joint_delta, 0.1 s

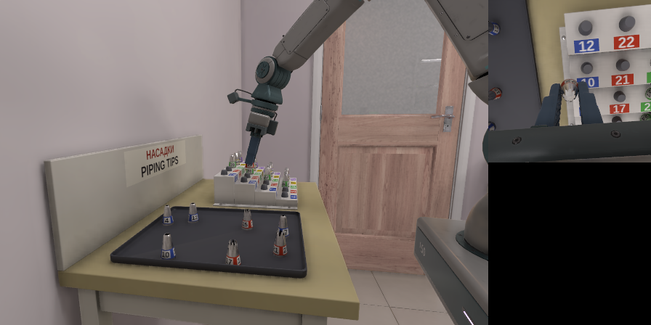R joints 34 22 10 107 7 39 -38, 544 -194 129, 25 4 -97, 14 -99 -1, 20. Torso joints 527. Camera 336 484 233, 31 -94 -16, -95 -32 -1

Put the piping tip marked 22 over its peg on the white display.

R500566490378489555499496
